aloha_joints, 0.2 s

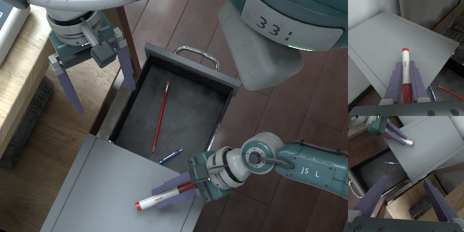R joints -36 90 40 143 -95 67 1, 280 -218 310, 35 27 -90, 78 -62 12, 80. L joints 65 18 -111 94 1 -39 -97, 393 -73 155, 57 -55 -61, -70 -72 0, 16. Torso joints 400. Camera 388 -40 965, -18 -9 -98, -40 91 -1
[1.130, 0.307, -1.931, 1.638, 0.023, -0.679, -1.696, 0.20, -0.628, 1.564, 0.692, 2.495, -1.654, 1.172, 0.016, 1.00, 0.400]

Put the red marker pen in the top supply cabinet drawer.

[1.166, 0.330, -1.932, 1.709, 0.055, -0.716, -1.705, 0.00, -0.628, 1.564, 0.693, 2.495, -1.654, 1.173, 0.016, 1.00, 0.400]
